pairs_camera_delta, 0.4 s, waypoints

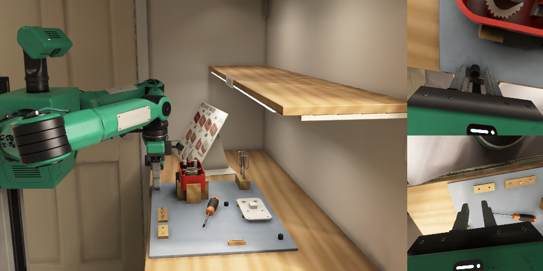R -132 128 1275, 1 98 22, -11 -21 97, 27. L -177 187 1732, 0 98 22, 11 21 -97, 37. Base. Camera 577, -1 -98 -21

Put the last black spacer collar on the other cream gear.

R: position x=+0 y=+0 z=+0 | L: position x=+0 y=+0 z=-1 rotation rx=-0.1 ry=+0.0 rz=+0.0 grip=-37
